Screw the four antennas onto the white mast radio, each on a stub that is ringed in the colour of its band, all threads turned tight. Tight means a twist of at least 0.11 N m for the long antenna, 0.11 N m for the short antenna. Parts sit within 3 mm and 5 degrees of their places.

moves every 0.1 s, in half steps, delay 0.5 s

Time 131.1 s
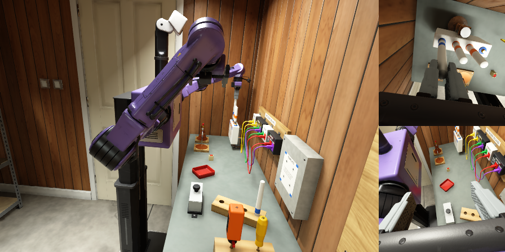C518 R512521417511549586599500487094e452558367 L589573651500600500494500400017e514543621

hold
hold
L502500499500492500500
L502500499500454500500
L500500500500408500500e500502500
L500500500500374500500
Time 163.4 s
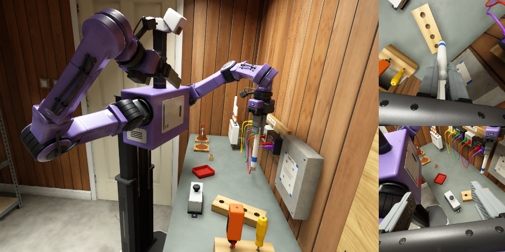C518 R479521401540549577589500454094e406558375 L567569447502600499584499554017e551515531

hold
hold
hold
hold
B500500504
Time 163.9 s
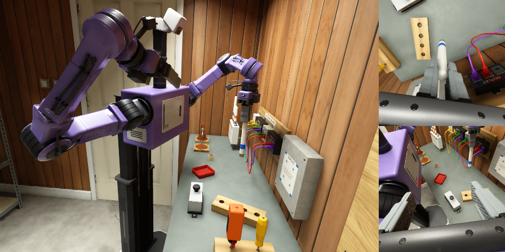C518 R479520401540549577589500454094e405558375 L560566467501600500563500577017e548507550

B500500515
B500500532
B500500549
R506500504 L504500505 B500500561
L504500507498500501500 B500500569
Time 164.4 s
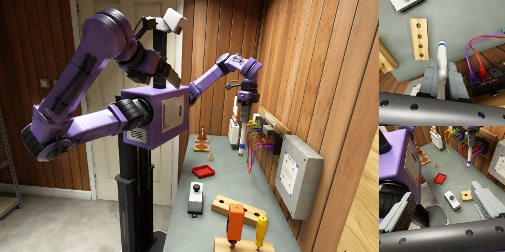C518 R479521401540549577589500454094e405558375 L560566467501600500562499578017e547507550

B500500573
B500500573
B500500568
B500500558
L497500499 B500500545
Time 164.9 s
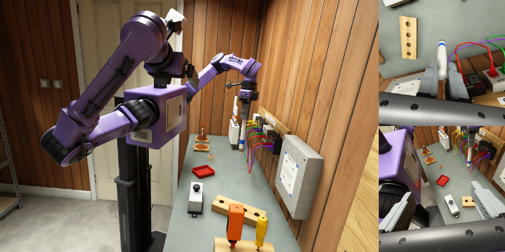C518 R493521406529549582594500467094e421558370 L564566483501600501550499587017e541507561

B500500529
L499500496 B500500513
R497500497 L498498494
hold
hold
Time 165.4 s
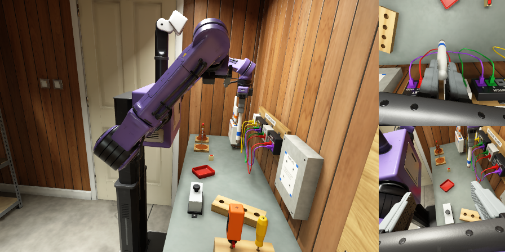C518 R514521418510549586599500489094e455558367 L565566509501600500530500595017e523507582

hold
hold
L504500518500490500500
L508500535500478500500
L514500567500458500500
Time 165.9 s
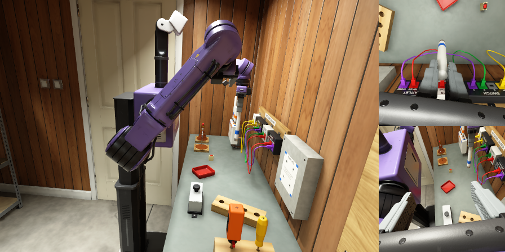C518 R518521421505549587600500494094e462558367 L564566515501600500525500597017e519507586

L520498595500442500500e466498554
L526498626500424500500e456502568
L531500646500412500500e451506572
L535500657500404500500e447506567
L534500660500400500500e449508560
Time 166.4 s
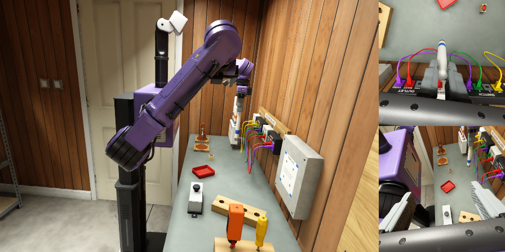C518 R518521421505549587600500494094e462558367 L565566517501600500518500598017e518507587

L534500660500400500500e452508552
L534500660500400500500e458508544
L536500661501400502500e465508533
L536500661501400502500e472508524
L537500663501400502500e481506517
